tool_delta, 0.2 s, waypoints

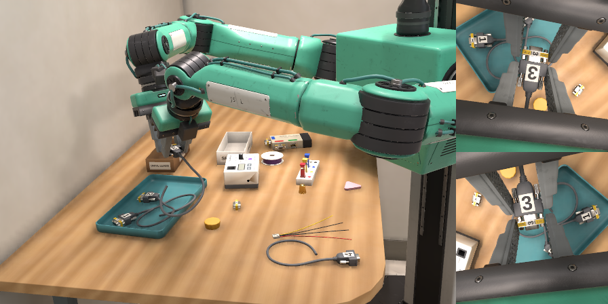R -155 381 1070, 13 96 -23, -88 1 -47, 33. L -139 381 1041, -26 84 47, 88 0 48, 32. Base. Camera 557, -2 36 93, 100 7 0

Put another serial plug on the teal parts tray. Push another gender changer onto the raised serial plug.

R498500500500500499511 L499500499501499499490 B500500500
